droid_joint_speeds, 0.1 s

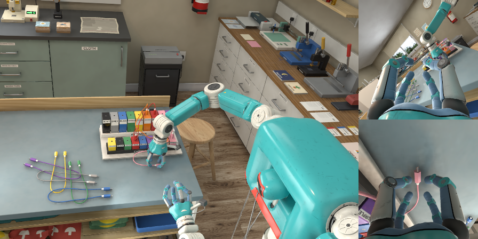R joints 30 76 -44 100 75 -72 -3, 416 -460 24, 9 1 -100, 84 53 8, 39, tips 0 -26 123, 26 0 123, 0 26 123, -26 0 123. L joints 57 20 -81 83 -138 -31 -72, 414 -148 183, 8 -96 25, -100 -8 0, 30, tips 0 22 124, 22 0 123, 0 -22 123, -22 0 123. Torso joints 514. Base. Camera 730 739 1123, -26 -78 -56, -96 23 12

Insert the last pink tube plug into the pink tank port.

[-0.02, -0.07, -0.03, -0.07, -0.05, 0.05, -0.02, 0.69, 0.000, 0.000, 0.000, 0.000, 0.000, 0.000, 0.000, 0.000, 0.000, 0.000, 0.000, 0.000, 0.00, 0.00, 0.00, -0.01, 0.00, 0.00, 0.00, 0.76, 0.000, 0.000, 0.000, 0.000, 0.000, 0.000, 0.000, 0.000, 0.000, 0.000, 0.000, 0.000, 0.000, 0.000, 0.000, 0.00]
